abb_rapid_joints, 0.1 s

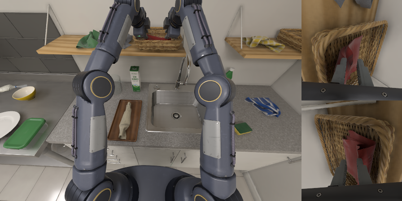R joints -24 51 15 14 -36 73 -79, 719 -50 494, 74 21 -64, -65 0 -76, 20. L joints -23 48 7 19 -27 70 -79, 717 65 493, 74 -20 -64, 66 0 75, 20. Torso joints 591. Base. Head 3 48. Camera 54 4 693, 67 3 -74, 5 -100 0
T_ROB_R: MoveAbsJ [-23.7,50.9,15.3,14.2,-35.5,72.6,-78.5], vmax, fine, tool0;
T_ROB_R: g_MoveTo 19.7;
T_ROB_L: MoveAbsJ [-23.4,47.9,6.8,18.7,-27.2,70.5,-79.1], vmax, fine, tool0;
T_ROB_L: g_MoveTo 20.5;
Set_torso [591.0];
Set_base [0.0,0.0,0.0];
Set_head [3.0,47.9];

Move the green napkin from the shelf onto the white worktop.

T_ROB_R: MoveAbsJ [-24.2,49.6,15.1,15.1,-35.7,73.2,-78.1], vmax, fine, tool0;
T_ROB_L: MoveAbsJ [-24.0,46.8,6.6,19.5,-27.3,71.0,-78.8], vmax, fine, tool0;
